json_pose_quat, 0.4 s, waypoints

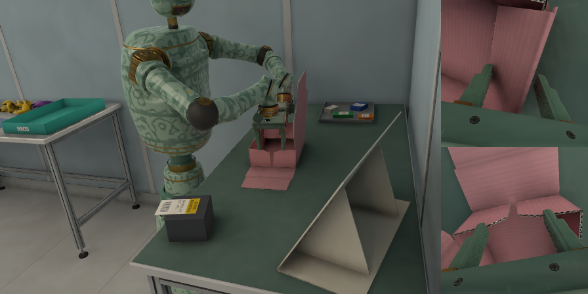R 439 -132 85, 1 -1 -100, -100 -2 -1, 75. L 436 100 51, 0 -36 -93, -1 93 -36, 56. Base. Camera 726 -1304 595, -35 86 -38, 94 33 -12
{"right": {"position": [0.439, -0.132, 0.085], "rotation": [0.000, -0.714, 0.700, -0.005], "gripper": 0.075}, "left": {"position": [0.436, 0.100, 0.051], "rotation": [0.002, 0.006, -0.983, 0.181], "gripper": 0.056}, "base": [0.000, 0.000, 0.000]}

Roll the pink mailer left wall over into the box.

{"right": {"position": [0.439, -0.133, 0.078], "rotation": [-0.003, -0.714, 0.700, -0.002]}, "left": {"position": [0.422, 0.107, 0.041], "rotation": [0.071, 0.004, -0.994, 0.078]}}
